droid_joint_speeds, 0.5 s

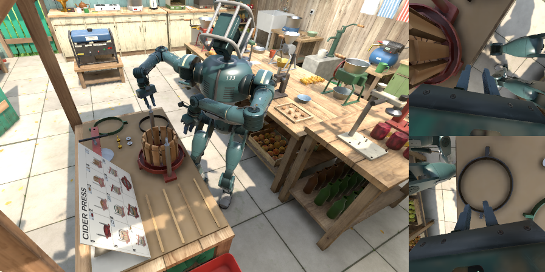R joints 89 123 -93 135 -78 84 -55, 196 -404 138, 0 24 -97, 92 -39 -10, 28. L joints 92 7 -97 115 -98 70 -1, 292 -92 122, 3 -25 -97, -94 33 -11, 28. Torso joints 379. Base. Camera 1095 348 846, -71 -30 -64, -42 90 5

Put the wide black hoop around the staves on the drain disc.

[-0.01, 0.43, -0.45, -0.12, -0.39, -0.48, -0.12, 0.75, -0.30, -0.43, -0.08, -0.47, -0.10, -0.22, 0.08, 0.75, -0.001, 0.000, 0.000, 0.000]
